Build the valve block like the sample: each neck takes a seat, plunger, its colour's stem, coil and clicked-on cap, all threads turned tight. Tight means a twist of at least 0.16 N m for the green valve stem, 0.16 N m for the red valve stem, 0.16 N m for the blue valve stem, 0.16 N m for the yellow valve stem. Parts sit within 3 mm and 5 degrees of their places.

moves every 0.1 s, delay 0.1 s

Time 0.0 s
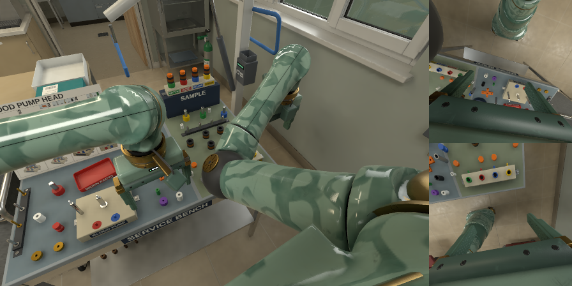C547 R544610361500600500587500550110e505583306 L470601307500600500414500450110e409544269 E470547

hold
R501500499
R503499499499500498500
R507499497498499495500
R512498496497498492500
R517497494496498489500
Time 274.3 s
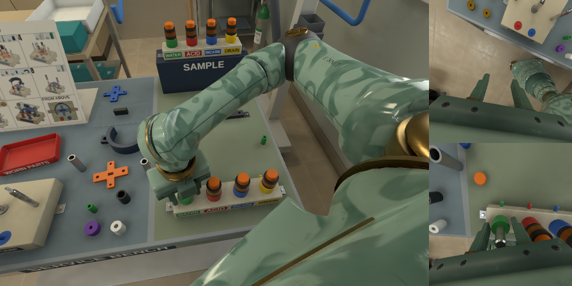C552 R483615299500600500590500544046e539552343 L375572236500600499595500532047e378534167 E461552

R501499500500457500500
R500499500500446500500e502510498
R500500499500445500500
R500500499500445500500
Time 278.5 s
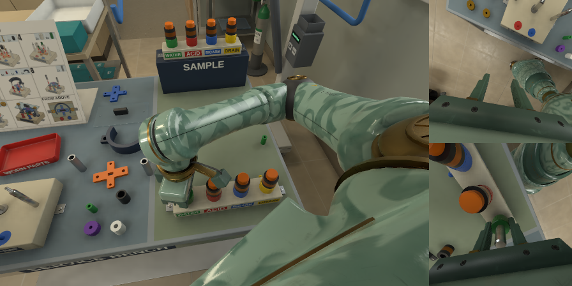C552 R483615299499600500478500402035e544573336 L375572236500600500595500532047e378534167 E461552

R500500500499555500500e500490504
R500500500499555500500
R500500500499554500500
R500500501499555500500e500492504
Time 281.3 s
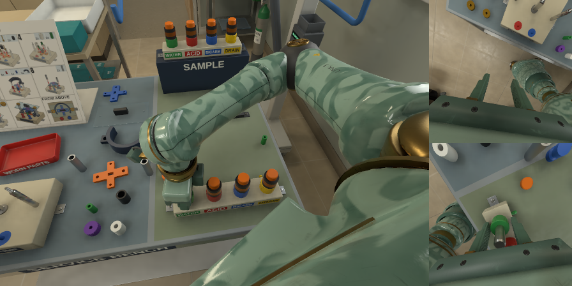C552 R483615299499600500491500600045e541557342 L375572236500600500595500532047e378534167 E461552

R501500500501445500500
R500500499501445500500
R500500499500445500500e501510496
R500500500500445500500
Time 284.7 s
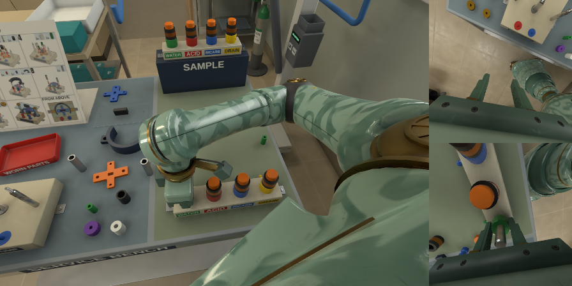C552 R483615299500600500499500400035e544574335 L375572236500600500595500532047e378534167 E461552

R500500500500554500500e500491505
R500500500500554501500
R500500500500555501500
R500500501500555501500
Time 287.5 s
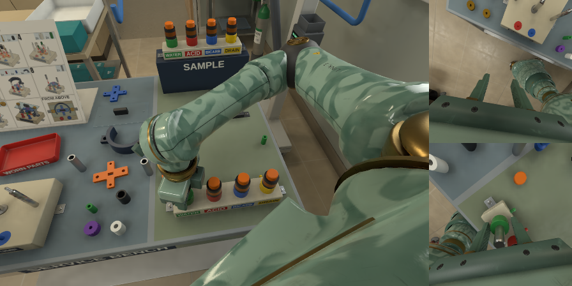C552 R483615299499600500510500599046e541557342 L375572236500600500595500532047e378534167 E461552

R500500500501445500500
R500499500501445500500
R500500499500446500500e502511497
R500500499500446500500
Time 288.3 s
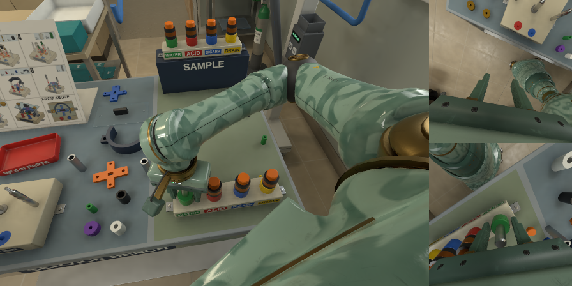C552 R483615299499600500400499504046e543564340 L375572236500600500595500532047e378534167 E461552

R500500499500446500500
R500500500500446500500
R500499500500446500500e502512495
R501500500500446500500
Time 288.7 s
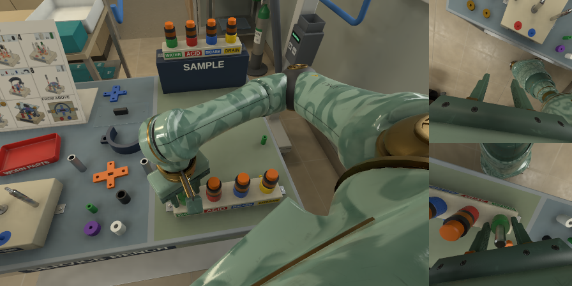C552 R483615299500600499428499431046e543568338 L375572236500600500595500532047e378534167 E461552

R501500500501446501500
R500500500501445501500
R500500499500445500500e500512494
R501500499500446500500
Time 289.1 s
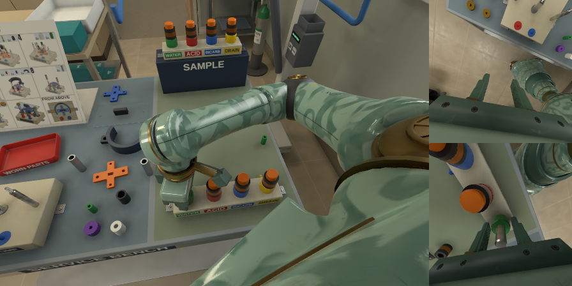C552 R483615299499600500500500400046e544573336 L375572236500600500595500532047e378534167 E461552

R500499500500445500500
R500499500501445500500e500512493
R500500500501449500500
R501500500500468500500
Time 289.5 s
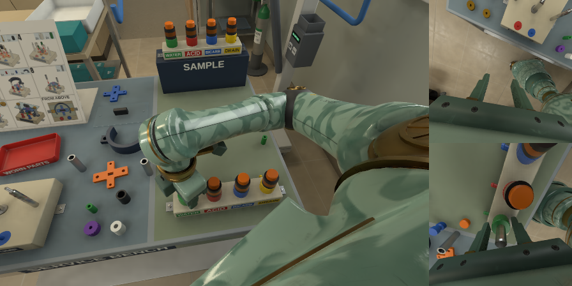C552 R483615299500600500573500431046e544578333 L375572236500600500595500532047e378534167 E461552

R500500500500489500500
hold
R500500499500501500479
hold
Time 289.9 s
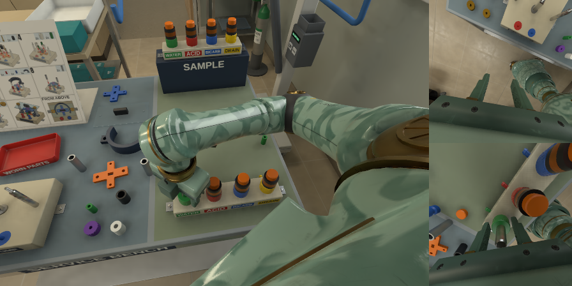C552 R483615299500600500584500446046e544580332 L375572236500600500595500532047e378534167 E461552

R501499500500500500500
hold
hold
hold
R500499501500522500500
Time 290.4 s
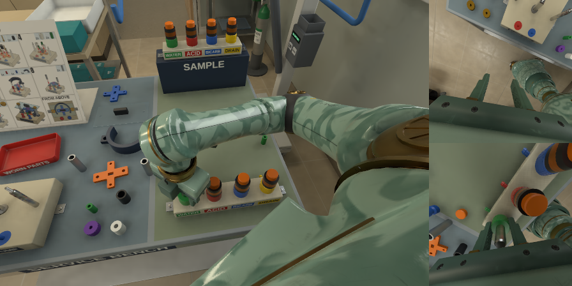C552 R483615298500600500584500446035e544580332 L375572236500600500595500532047e378534167 E461552

R500499501500545500500e499491506
R500499501500554500500
R501499500500554500500
R501499500500554500500
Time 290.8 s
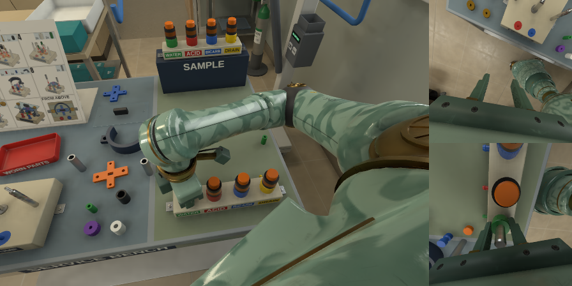C552 R483615298499600500538500407035e544576334 L376572236500600500595500532047e378534167 E461552

R501499500500554500500e500490505
R501499500500554500500
R501499500499554500500
R501499500499554500500
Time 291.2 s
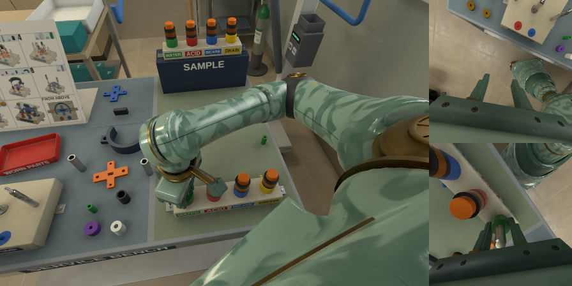C552 R483616298499600500460500408035e544572337 L375572236500600500595500532047e378534167 E461552

R501499500499554500500e500491504
R500499500499554500500
R500499500500554501500
R500500500500554501500
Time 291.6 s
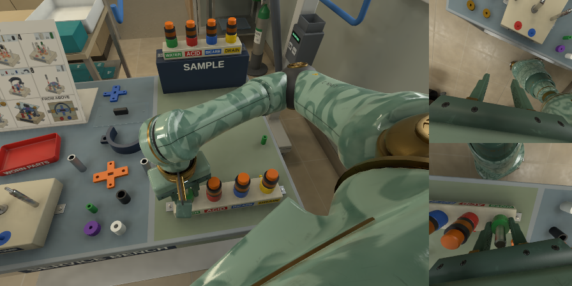C552 R483616299500600500406499466035e543567339 L375572236500600500595500532047e378534167 E461552

R500500500499553501500e500493502
R500500500500554501500
R500500500500554501500
R500500500500554501500e500494502
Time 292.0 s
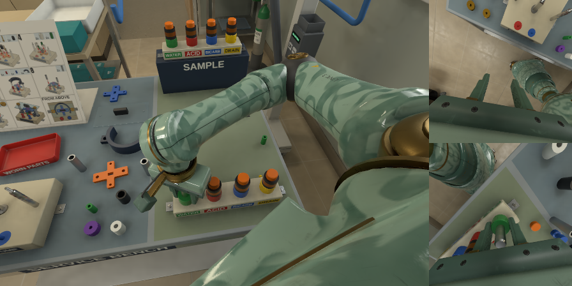C552 R483616298499600500410500543035e542563340 L375572236500600500595500532047e378534167 E461552

R500500500500554501500
R500500500500553501500
R500500501500554501500
R500499501500554500500
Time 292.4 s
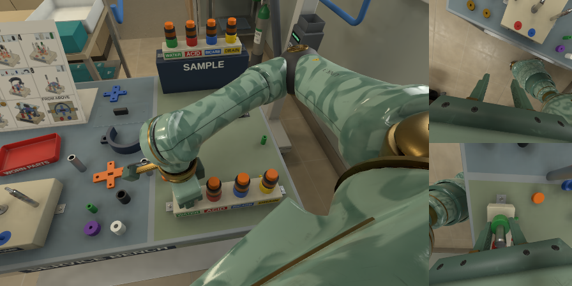C552 R483616298499600500467500595035e542560341 L375572236500600500595500532047e378534167 E461552

R500499501500554500500e498494502
R500499501500554501500
R500499501500554501500
R500499501500554500500
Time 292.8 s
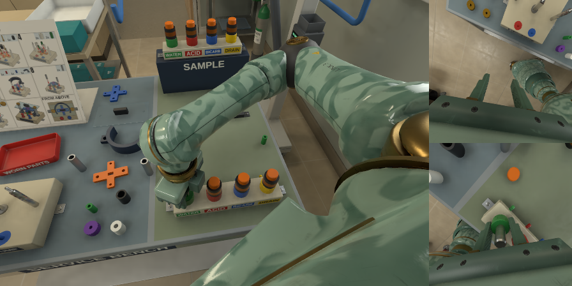C552 R483616298499600500545500589035e541556342 L376572236500600500595500532047e378534167 E461552

R500499501500550500510
R500499501500534501500e501498500
R500499501500512500500
R501500500500482500500
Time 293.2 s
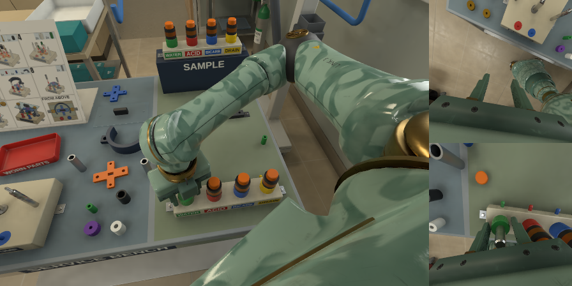C552 R483616299499600500587500548045e540553343 L375572236500600500595500532047e378534167 E461552

R500500499500458500500
R500500499500448500500
R500500500500446500500
R500500500500446500500e503510498
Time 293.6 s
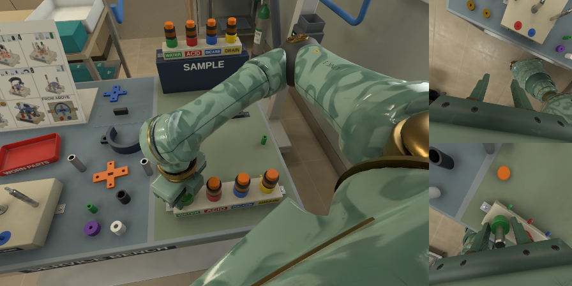C552 R483616299499600500545500589045e541555342 L375572236500600500595500532047e378534167 E461552

R501500499501446500500
R501499500501446500500
R500499500500446500500
R500500500500446500500e502510497
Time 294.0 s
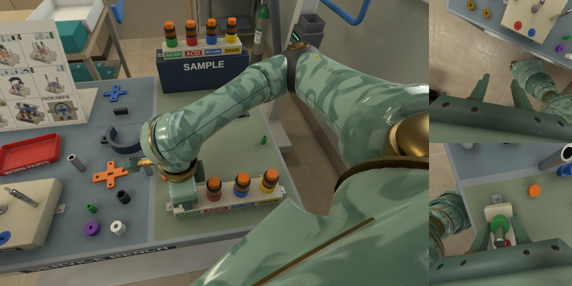C552 R483616299499600500467500594045e542559342 L376572236500600500595500532047e378534167 E461552

R500500499501447500500
R500500499501447500500
R500500499500446500500e502510496
R500499500500446500500
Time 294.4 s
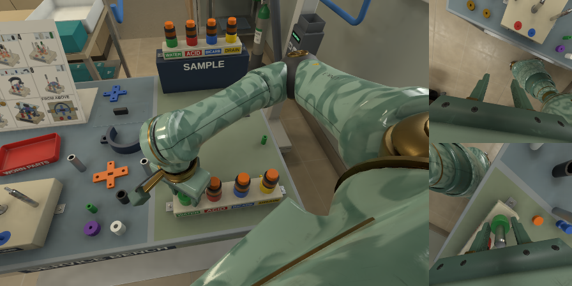C552 R483616298499600500409499543045e542562341 L376572236500600500595500532047e378534167 E461552

R501500500501445500500
R501500500501446500500
R500500500500446500500e502511496
R500499500500446500500
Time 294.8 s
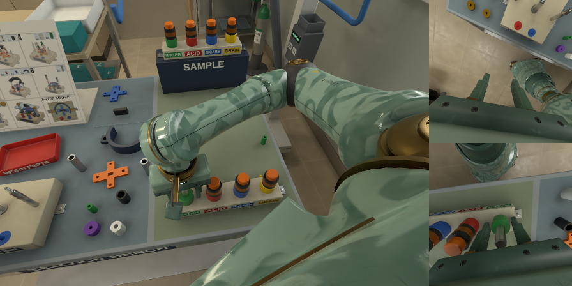C552 R483616299499600500407499464045e543566339 L375572236500600500595500532047e378534167 E461552

R500500499500446500500
R500500499500446500500e502511495
R500500500500446500500
R501500500500446500500
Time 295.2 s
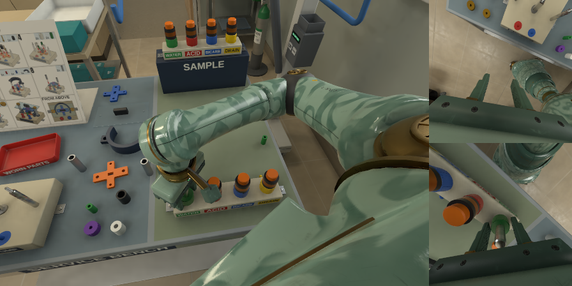C552 R483616298500600499461499408045e543570337 L375572236500600500595500532047e378534167 E461552

R501500500501446501500e502512494
R500499500501446501500
R500499499500445500500
R500500499500447500500e500512493
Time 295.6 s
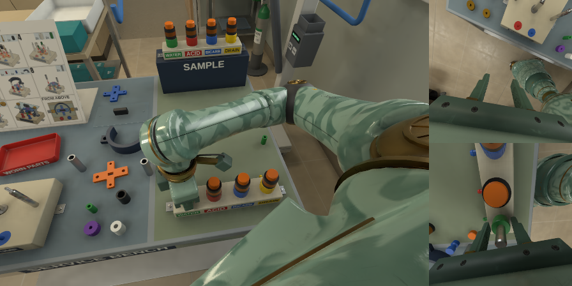C552 R483616299499600500540500408045e544575335 L375572236500600500595500532047e378534167 E461552

R500500500500450500500
R501500500500469500500
R501500500500488500500
hold
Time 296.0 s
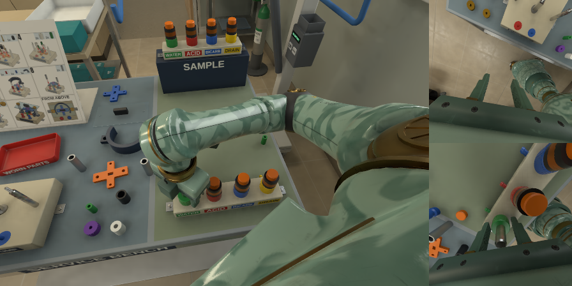C552 R483616298500600499583500445045e544579333 L376572236500600500595500532047e378534167 E461552

R500499500500500500479
hold
hold
R500500500
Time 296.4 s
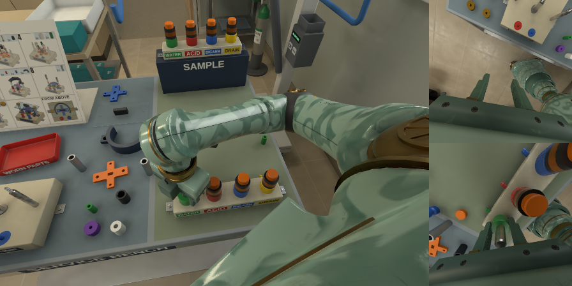C552 R483616298500600499584500445035e544579333 L375572236500600500595500532047e378534167 E461552

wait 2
R500500500500524500500e500497502
R500500500500547500500
R500500500500555500500
R500500500500555500500e499489506
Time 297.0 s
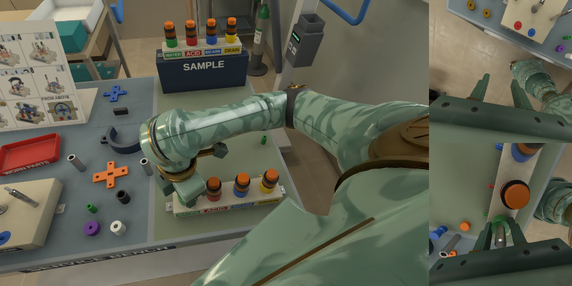C552 R483616299499600499552500415035e544577334 L375572236500600500595500532047e378534167 E461552

R500500500500555500500
R500500500500555500500
R500500500500556500500e499490505
R500500500499557500500
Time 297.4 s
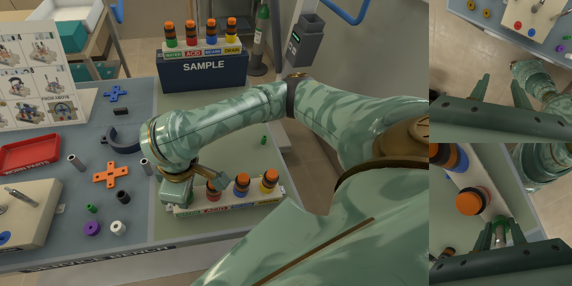C552 R483616298499600500473500404035e544572337 L375572236500600500595500532047e378534167 E461552

R500500500499556500500
R500500500499555500500
R500500501499556500500e500493503
R500500501499557500500
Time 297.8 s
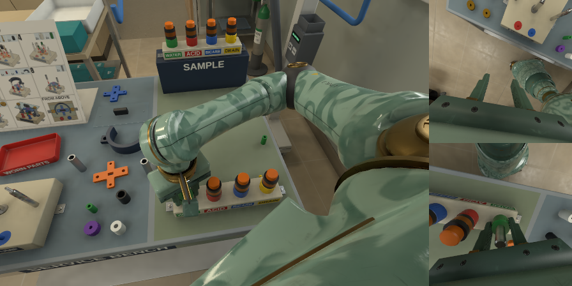C552 R483616298499600500411499454035e543567339 L375572236500600500595500532047e378534167 E461552

R500500501500557501500
R500500501500555501500
R500500501500555501500e500494502
R500500501500555501500
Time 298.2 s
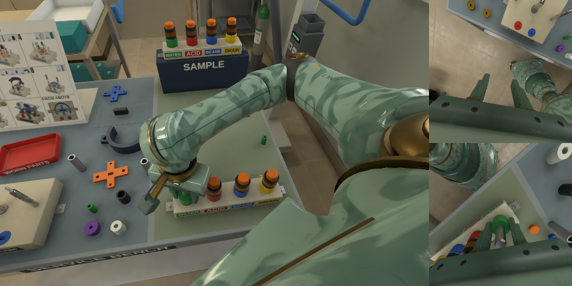C552 R483616298499600500406500535035e542563340 L375572236500600500595500532047e378534167 E461552

R500500501500556501500
R500500501500556501500
R500500501500557501500
R500500501500556501500e499495501
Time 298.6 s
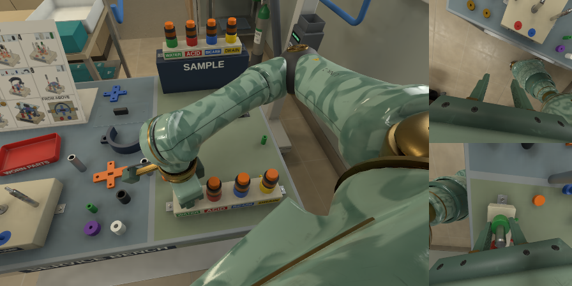C552 R483616298499600500463500593035e542560341 L375572236500600500595500532047e378534167 E461552

R500500501500556500500
R500500501500554500500
R500500501500545500500
R500500501500534500500
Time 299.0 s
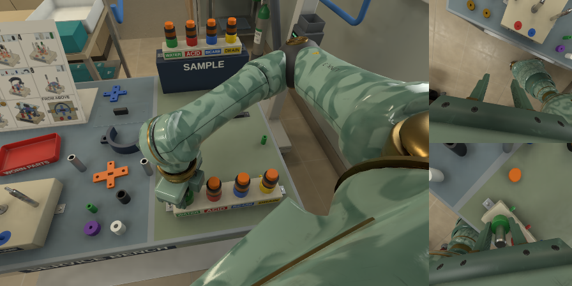C552 R483616298500600500541500591035e541556342 L375572236500600500595500532047e378534167 E461552

R500500501500530500500
R500500501500527500500e500500500
R500500501500517501500
hold
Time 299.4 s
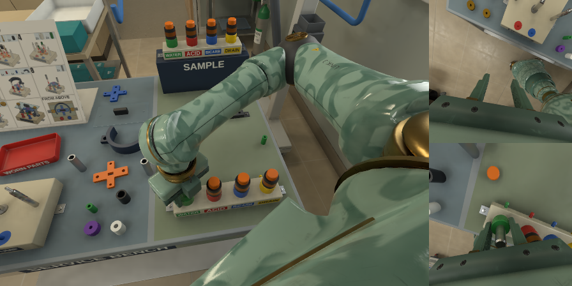C552 R483616299499600500573500568036e540555343 L375572236500600500595500532047e378534167 E461552

R501500500500502500500
hold
hold
R501500500500500500512
hold
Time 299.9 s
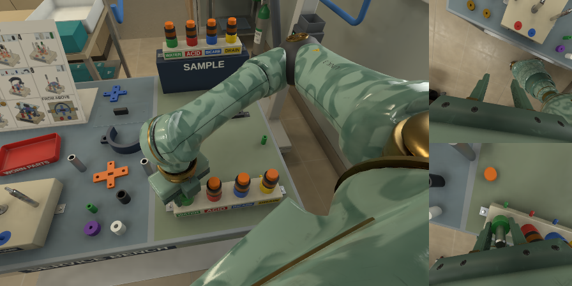C552 R483616298499600500575501566035e541555343 L376572236500600500595500532047e378534167 E461552

hold
hold
hold
hold
R500487500500501500500
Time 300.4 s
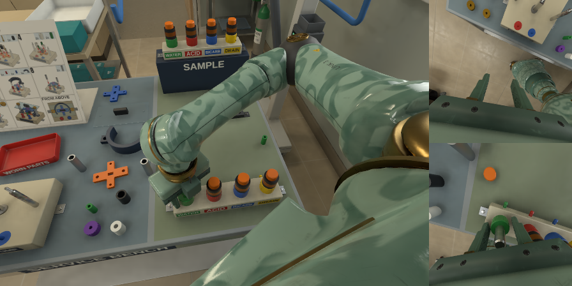C552 R483616299499600500575501566047e541555342 L375572236500600500595500532047e378534167 E461552

R500473500500503500500
R499460502500507500500
R498456508500511500500
R494471525500513500500
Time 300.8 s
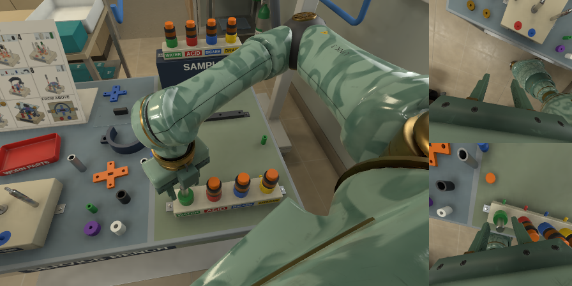C552 R483603299499600500580501560047e540547344 L375572236500600500595500532047e378534167 E461552

R490492543500513499500
R487506552500513499500
R487512553500513500500e511511500
R487514552500512501500e506514499
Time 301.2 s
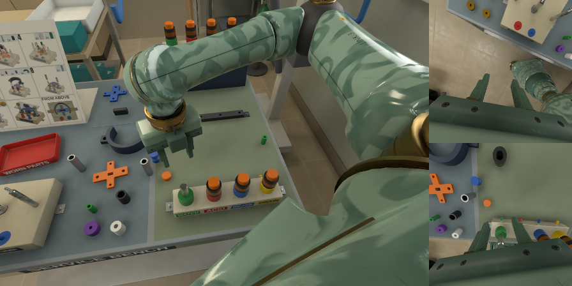C552 R478600317500600500590500543047e544541345 L375572236500600500595500532047e378534167 E461552

R488515551501512500500e501512499
R488516550501513500500
R488518548501513500500
R490520538501510501500
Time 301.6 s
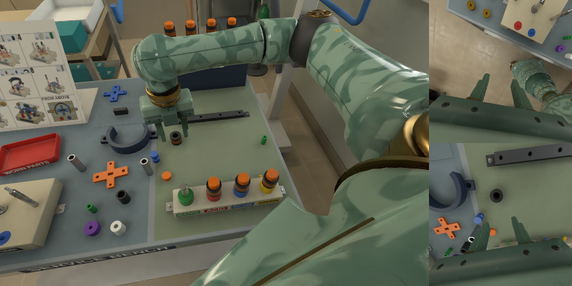C552 R473607339500600499597500525047e545546344 L375572236500600500595500532047e378534167 E461552

R494522526501508501500
R497520514
R499516505
R500508500
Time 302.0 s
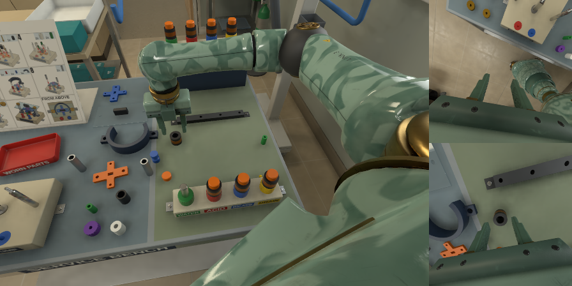C552 R470615349499600500599501516047e542551343 L375572236500600500595500532047e378534167 E461552

hold
hold
hold
hold
R500508499
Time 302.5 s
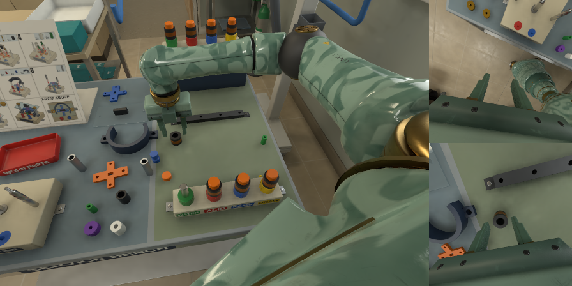C552 R471617349499600500599501516047e542552343 L375572236500600500595500532047e378534167 E461552

R500516499
R500516500
R501511500
R501505500500500500500
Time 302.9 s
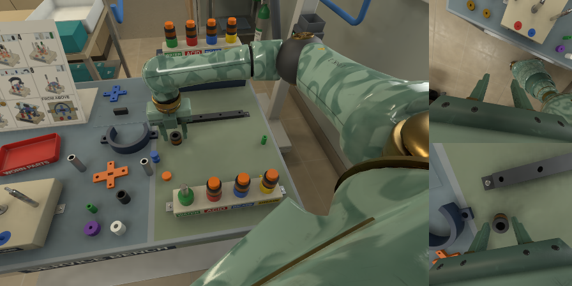C552 R470622349499600500599501516047e542555343 L376572236500600499595500532047e378534167 E461552

hold
hold
R500500499500500500474
hold
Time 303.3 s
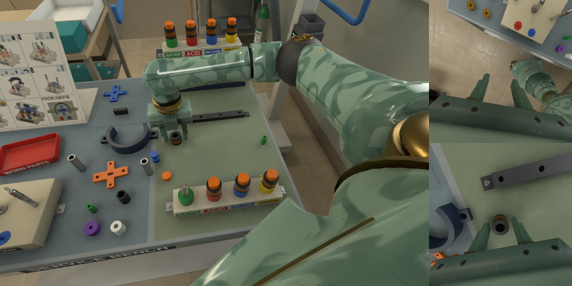C552 R471623349499600500599501516046e542555342 L375572236500600500595500532047e378534167 E461552

hold
hold
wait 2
R500488500
R501476499
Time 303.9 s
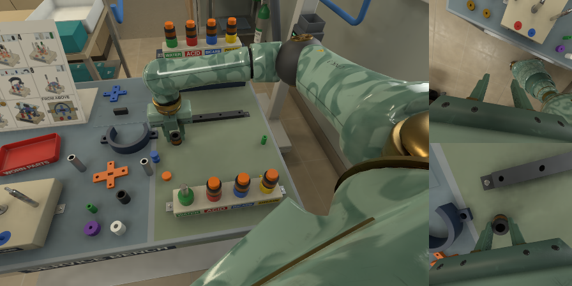C552 R471623349499600500599501516032e542555342 L375572236500600500595500532047e378534167 E461552

R502464494500496500500
R504460486500492500500
R507465473500489500500
R510473461500487499500
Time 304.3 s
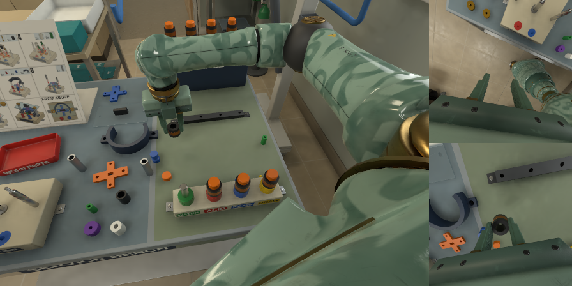C552 R472608345499600501597501524032e544548344 L375572236500600499595500532047e378534167 E461552

R512480454500486499500
R512483452500486500500
R513485451499486500500
R513486452499486499500
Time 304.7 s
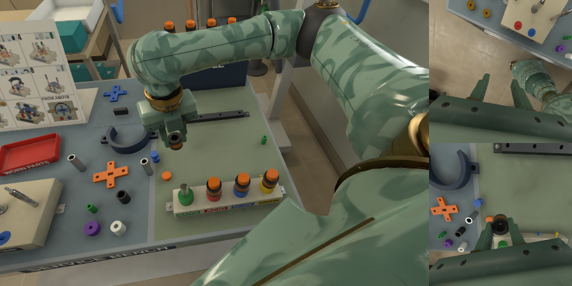C552 R476600325499600501590501543032e546543345 L375572236500600499595500532047e378534167 E461552

R513487451499486499500
R512489453500486499500e487494500
R510493459500487500500
R508498467499486500500
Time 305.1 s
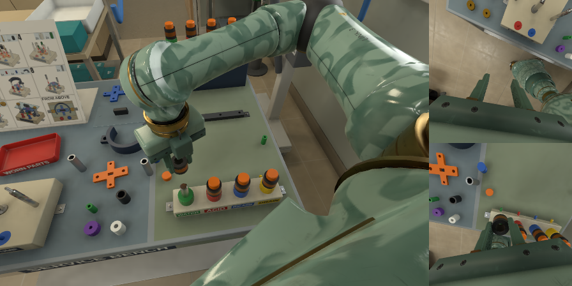C552 R482595306499600501580500561032e543539345 L375572236500600499595500532047e378534167 E461552

R505504480499486499500
R502507491499487499500
R501505497500492500500
hold
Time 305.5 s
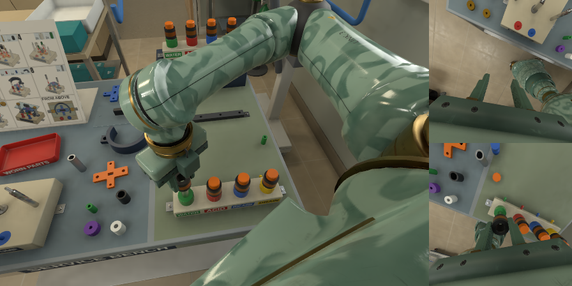C552 R483597298500600500567500574032e539540344 L376572236500600500595500532047e378534167 E461552

hold
hold
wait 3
R500501500
R500503499
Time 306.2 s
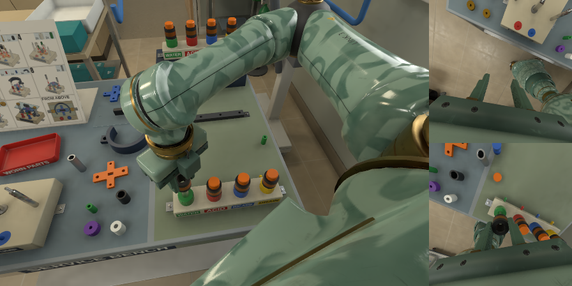C552 R483597298499600501566500575032e539541344 L375572236500600500595500532047e378534167 E461552

R500508499
R500512500
R500516500
R500517500
